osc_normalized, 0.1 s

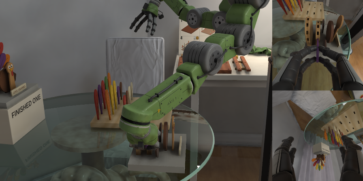R 540 -438 331, 40 39 -83, -69 72 0, 126, tips 18 -74 147, 18 74 147, -18 74 147, -18 -74 147. L 408 429 109, 0 -76 -65, -100 -1 1, 0, tips 18 8 146, 18 -8 146, -18 -8 146, -18 8 146. Base. Camera 259 1484 651, 16 -93 -32, -99 -15 -3

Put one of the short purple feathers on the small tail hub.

[0.000, 0.000, 0.000, 0.000, 0.000, 0.000, -1.00, 0.000, 0.000, 0.000, 0.000, 0.000, 0.000, 0.000, 0.000, 0.000, 0.000, 0.000, 0.000, 0.001, -0.014, -0.003, 0.000, 0.000, 0.000, 1.00, 0.000, 0.000, 0.000, 0.000, 0.000, 0.000, 0.000, 0.000, 0.000, 0.000, 0.000, 0.000, 0.000, 0.000, 0.000]
